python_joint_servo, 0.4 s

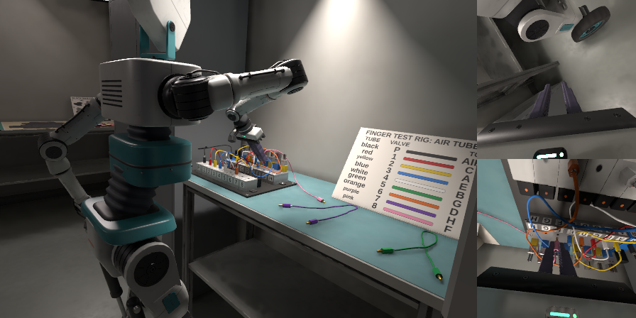R joints 105 12 -115 105 57 -70 104, 544 -11 955, 64 0 -77, -1 100 0, 12. L joints -52 17 12 73 113 -27 -31, 63 372 513, 49 -19 -85, -77 36 -52, 30. Torso joints 376. Base. Camera -325 -834 1207, 65 73 -21, 75 -65 5
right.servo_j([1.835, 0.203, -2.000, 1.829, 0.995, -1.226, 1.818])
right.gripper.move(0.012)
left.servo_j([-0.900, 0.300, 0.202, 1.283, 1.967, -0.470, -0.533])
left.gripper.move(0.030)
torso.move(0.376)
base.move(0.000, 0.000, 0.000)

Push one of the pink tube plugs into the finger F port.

right.servo_j([1.811, 0.199, -2.012, 1.818, 0.969, -1.218, 1.827])
right.gripper.move(0.000)
left.servo_j([-0.900, 0.299, 0.202, 1.283, 1.967, -0.470, -0.535])
